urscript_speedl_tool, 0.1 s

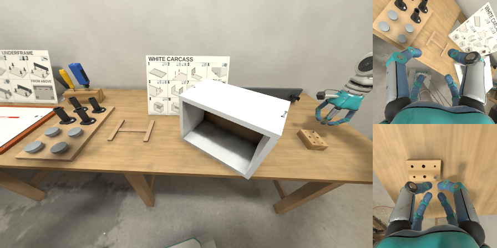R 562 325 382, 1 100 1, 79 -1 61, 20, tips 0 -16 123, 16 0 123, 0 17 123, -17 0 123. L -371 42 224, 9 82 57, 12 -57 81, 70, tips 0 41 123, 42 0 123, 0 -42 123, -41 0 123. Base. Head -15 42. Camera 428, 0 67 74, 100 0 0

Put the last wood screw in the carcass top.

speedl(in_tool([0.001, 0.010, 0.046, 0.02, 0.00, -0.09]), a=5) # right
rq_move(214) # right
set_thumb([0.000, 0.000, 0.000]) # right
set_index([0.000, 0.000, 0.000]) # right
set_middle([0.000, 0.000, 0.000]) # right
set_ring([0.000, 0.000, 0.000]) # right
speedl(in_tool([0.000, 0.000, 0.000, 0.00, 0.00, 0.00]), a=5) # left
rq_move(113) # left
set_thumb([0.000, 0.000, 0.000]) # left
set_index([0.000, 0.000, 0.000]) # left
set_middle([0.000, 0.000, 0.000]) # left
set_ring([0.000, 0.000, 0.000]) # left
set_base([0.000, 0.000, 0.00])
set_head([0.00, 0.00])
